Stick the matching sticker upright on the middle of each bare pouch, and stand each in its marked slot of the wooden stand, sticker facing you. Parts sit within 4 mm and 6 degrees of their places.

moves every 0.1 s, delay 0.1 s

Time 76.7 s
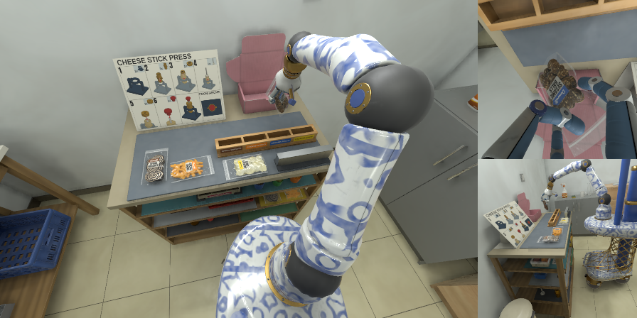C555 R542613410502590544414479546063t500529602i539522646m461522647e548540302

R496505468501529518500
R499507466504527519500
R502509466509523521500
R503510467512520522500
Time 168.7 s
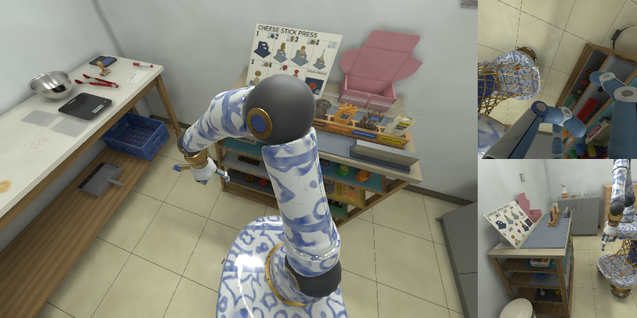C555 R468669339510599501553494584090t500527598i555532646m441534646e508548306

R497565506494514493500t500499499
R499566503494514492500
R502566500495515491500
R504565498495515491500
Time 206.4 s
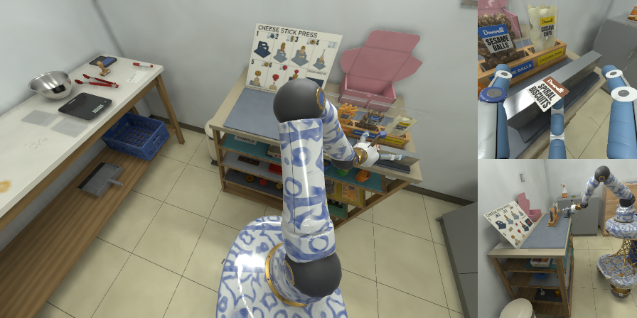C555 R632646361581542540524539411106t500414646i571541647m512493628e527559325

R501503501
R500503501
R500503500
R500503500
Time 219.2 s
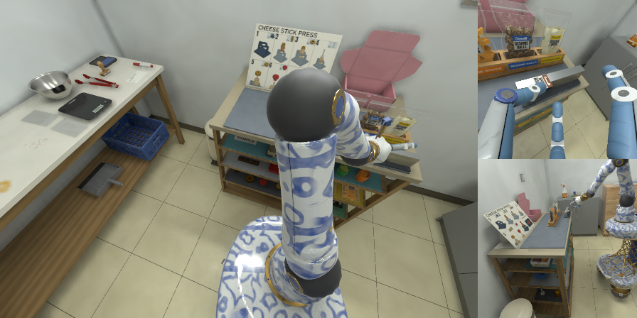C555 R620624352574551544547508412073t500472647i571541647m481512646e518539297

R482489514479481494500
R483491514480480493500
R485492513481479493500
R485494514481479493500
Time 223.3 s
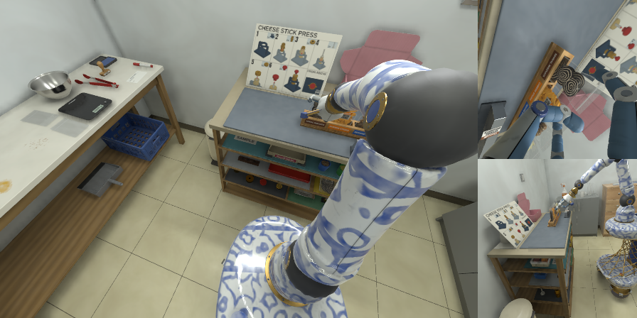C555 R581622393522574563525433570089t500528604i562536647m450529647e545533287

R506513519t500500497
R506514521t500500496
R508514522t500500497
R508513521501501500500
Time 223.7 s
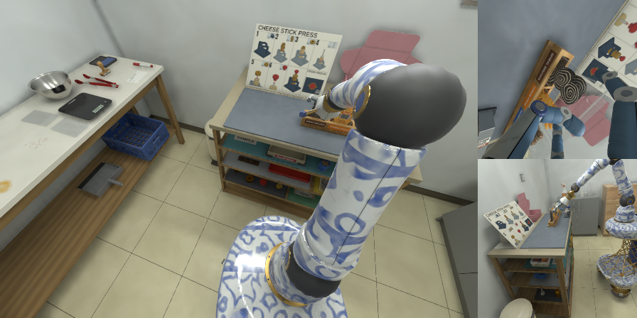C555 R584627401523574563525433570089t500527599i562536647m450529647e547537296

R506509518
R505506515t500500501
R505504513
R504503511t500500502
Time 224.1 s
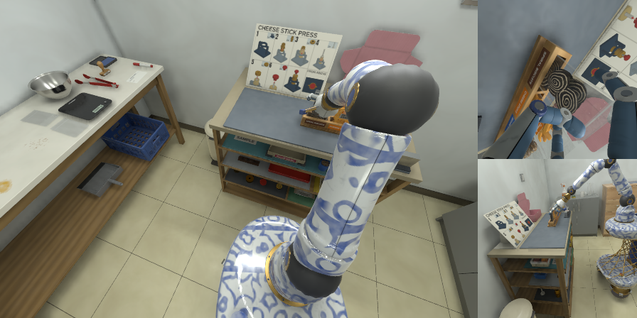C555 R587631408523574563526433570089t500528600i562536647m450529647e548541303

R502502507t500500501
R501500502t500500498
Rt500499497
hold
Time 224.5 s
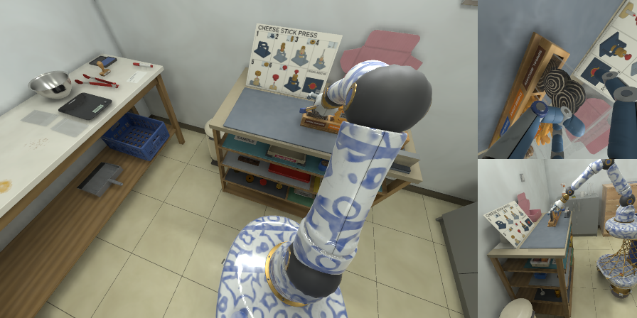C555 R587631410523574563526433569088t500527599i562536647m450529647e549542304

hold
hold
hold
Ri492495501m513493500
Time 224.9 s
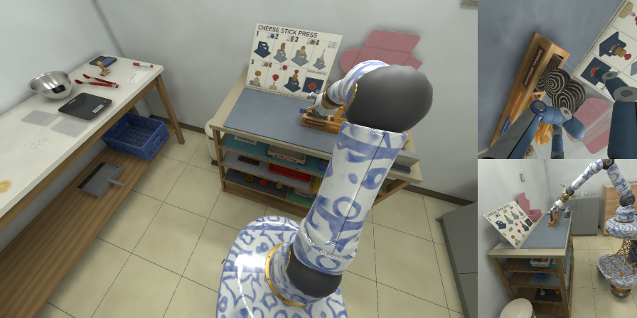C555 R587631409523574563526433569088t500527598i562536647m450529647e549542304

Rt500501501i484491503
Ri484491502
Rt500501501i487492500
Rt500501501i491495499
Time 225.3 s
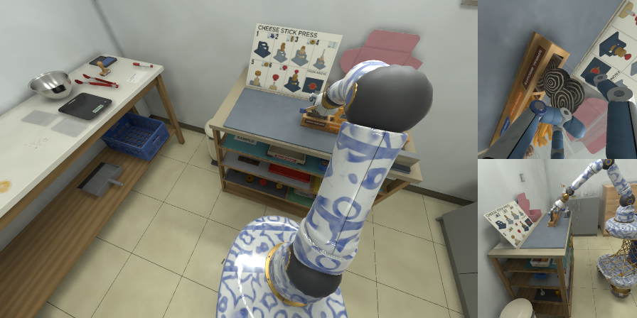C555 R587631409523574563526433569069t500527599i548528649m461523647e549542304

Rt500500502i493496499
Rt500500502i494497498
Rt500500503
Ri497498499
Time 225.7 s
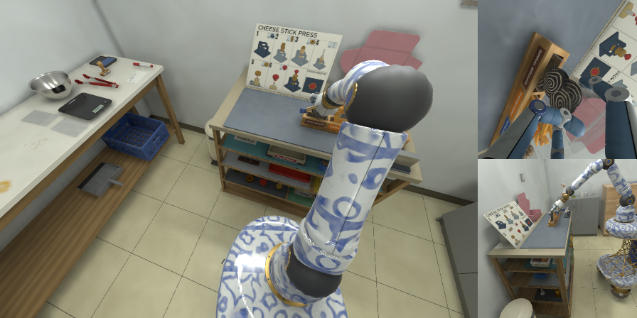C555 R587631409523574563526433569062t500528601i539522647m462522647e549542304

hold
hold
hold
hold
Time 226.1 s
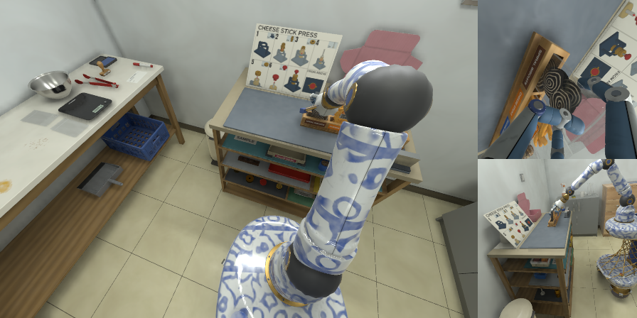C555 R587631409523574563526433569062t500528603i538522647m462522647e549542304

R500499500
R500493500
R500486500
R500482500
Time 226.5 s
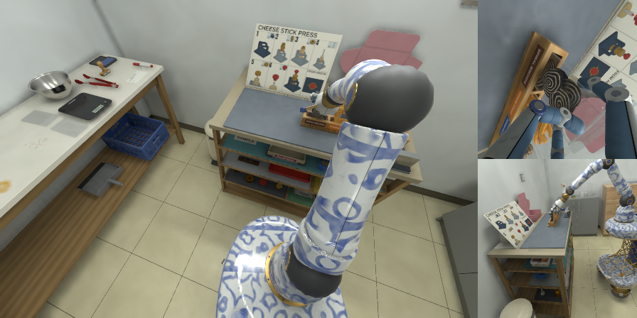C555 R587628410523574563526433569062t500528603i538522647m462522647e549541303

R500480500
R500480500
R500481500
R500484500
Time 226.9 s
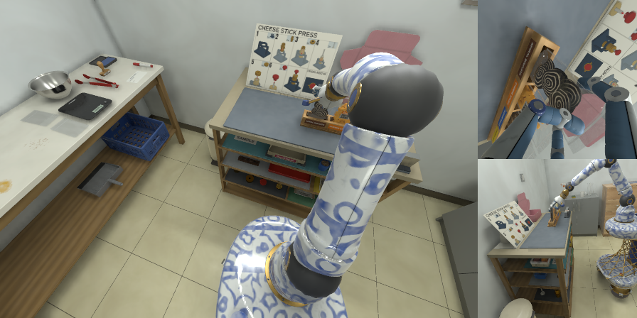C555 R587620410523574563526433569062t500528603i538521647m462522647e548539300

R500488500
R500493500
R500497500
hold
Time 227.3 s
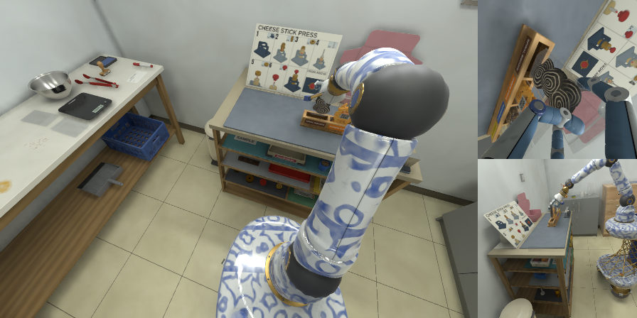C555 R587617410523574563526433569062t500528603i538521647m462522647e547538299

hold
hold
hold
hold
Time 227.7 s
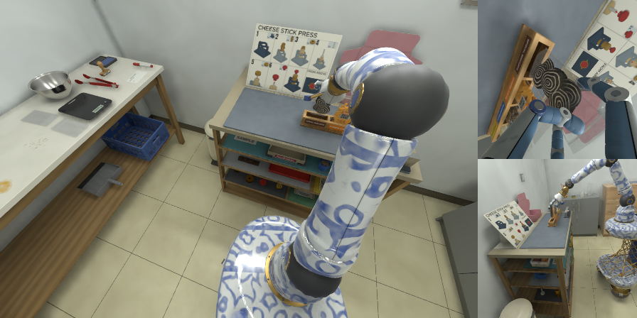C555 R587617410523574563526433569061t500528603i538521647m462522647e547538299

hold
hold
hold
hold
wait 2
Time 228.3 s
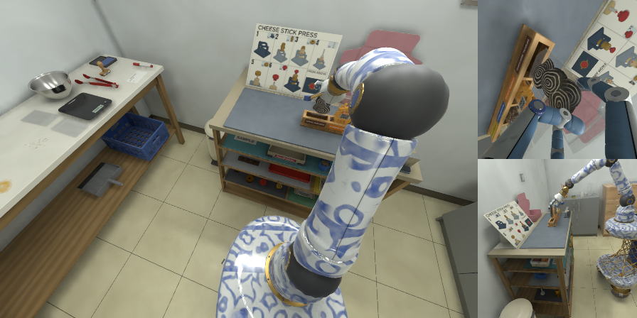C555 R587617410523574563526433569061t500528603i538521647m462522647e547538299

hold
hold
hold
hold
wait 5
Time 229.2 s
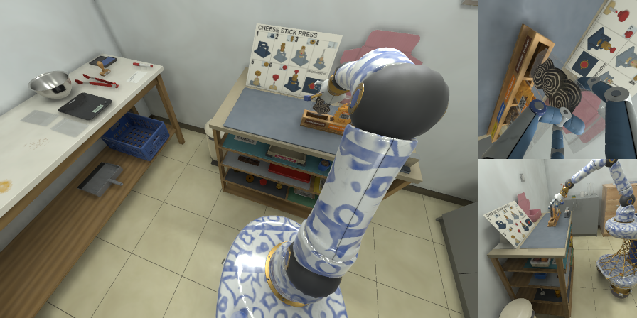C555 R587617410523574563526433569062t500528603i538521647m462522647e547538299

hold
hold
hold
hold
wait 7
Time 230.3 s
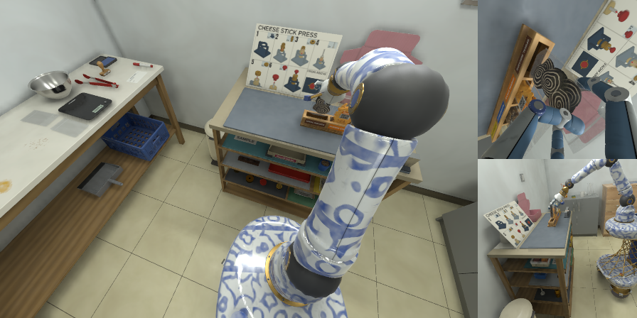C555 R587617410523574563526433569062t500528603i538521647m462522647e547538299

hold
hold
hold
hold
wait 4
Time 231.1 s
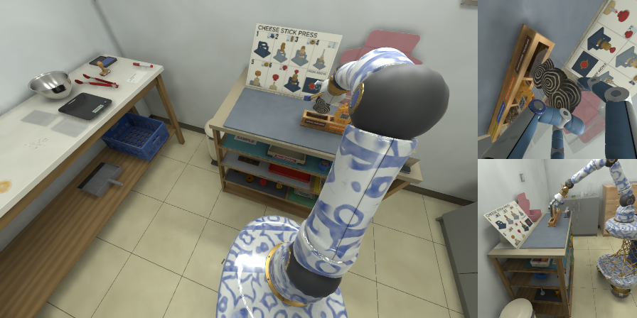C555 R587617410523574563526433569061t500528603i538521647m462522647e547538299

hold
R495499493
R488498485499500500500
R480496478
R473497476498501501500
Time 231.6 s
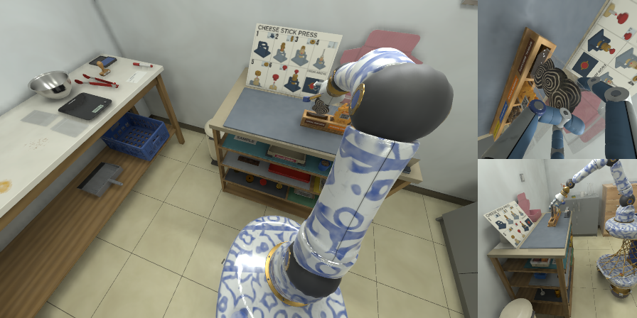C555 R585617407523574563525433570062t500528603i538521647m462522647e546537296

R467498475
R463498476497501501500
R460499480497501502500
R458500484497501502500
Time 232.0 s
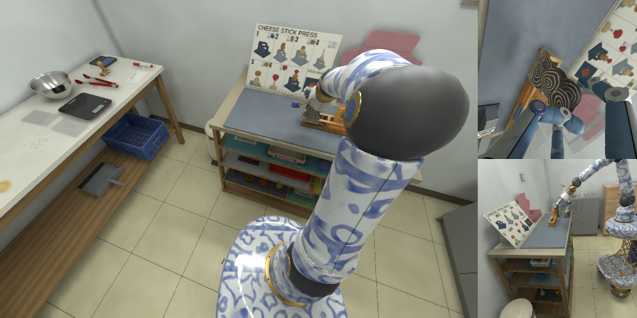C555 R570616396523576561527435571061t500528603i538521647m462522647e538532285

R456502488497502501500
R456504491496502501500
R457508493
R459512494497501501500
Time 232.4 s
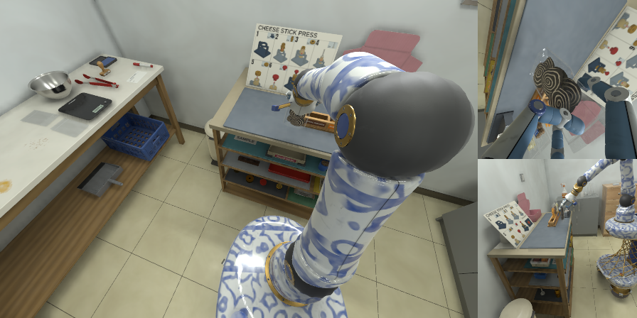C555 R552617391523579557530439573062t500528603i538521647m462522647e533531281

R467518495
R476522496498501501500
R487521497
R494518499499500501500
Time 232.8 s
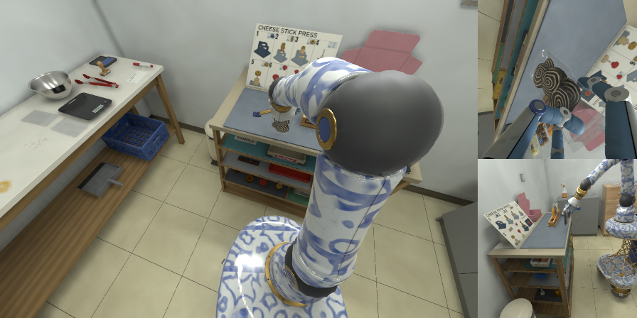C555 R539625389524581554531441574061t500528603i538521647m462522647e529532285

R499517500
R501517502499500501500
R503513508497500501500
R506508514496500502500
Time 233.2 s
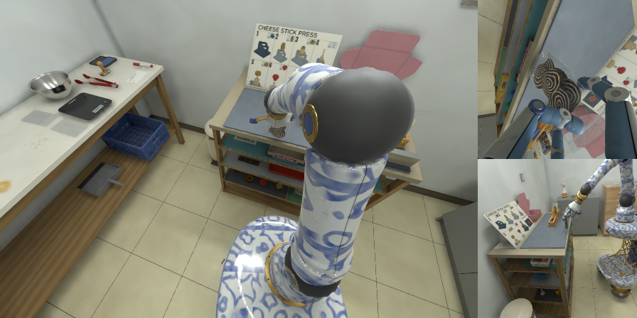C555 R539632389523582553532442575061t500528603i538521647m462522647e527534290

R508504517495500502500
R508502517494499503500
R508503518493499503500
R508505519494500503500
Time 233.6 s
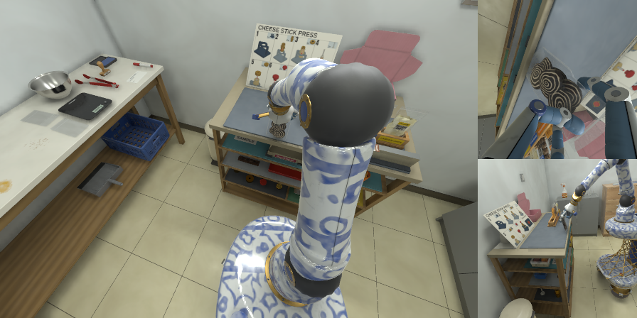C555 R542634396519587546533450580061t500528603i538521647m462522647e531537298

R507506518494500502500e511511522
R507507517494500502500
R508508516494500502500
R506510515494500503500
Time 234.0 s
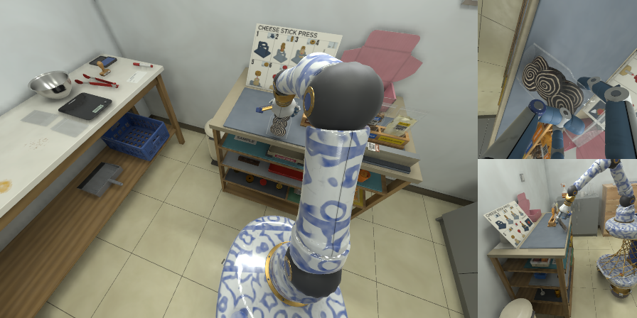C555 R545637403516591538535459584061t500528603i538521647m462522647e534543308

R506511515494500503500
R506513514494500503500
R505514513494500503500
R505516511493500502500
